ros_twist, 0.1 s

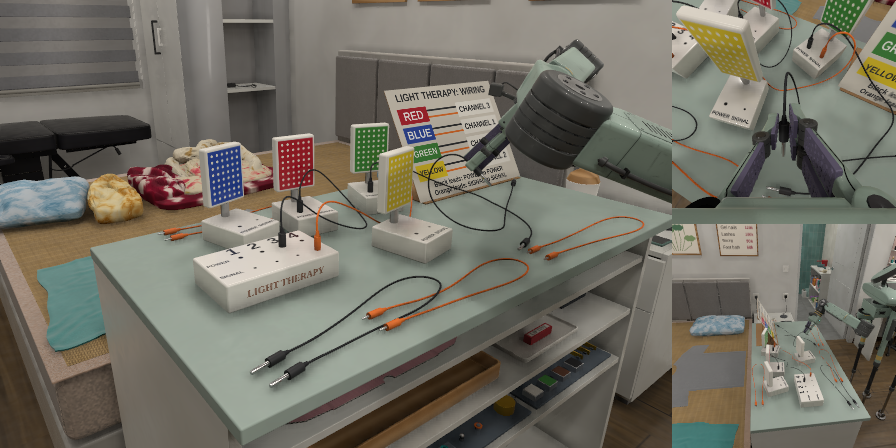R 708 41 1007, 57 28 -77, 46 -89 2, 12. Base. Camera 51 897 1272, 74 -57 -36, -61 -80 1

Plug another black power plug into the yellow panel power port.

twist: {linear: {x: -0.006, y: 0.235, z: -0.012}, angular: {x: 0.13, y: -0.40, z: -0.59}}
gripper: {position: 0.000}
cmd_vel: {linear: {x: 0.000, y: 0.000}, angular: {z: 0.00}}
